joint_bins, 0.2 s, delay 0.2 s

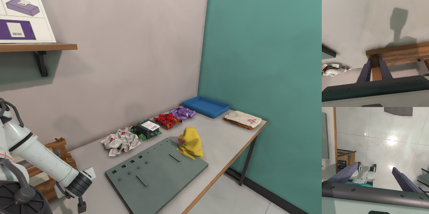R joints 135 32 -106 93 -52 98 -122, 416 -145 416, 0 0 -100, 0 -100 0, 128. L joints 37 101 -101 117 -165 72 -27, 155 690 42, 0 79 -61, -100 0 0, 27. Torso joints 390. Base. Head 49 24. Camera 131 70 613, 60 68 -41, 75 -66 0

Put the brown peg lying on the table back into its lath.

128 128 128 128 128 128 128 255 128 128 128 128 128 128 128 88 128 128 128 128 128 128
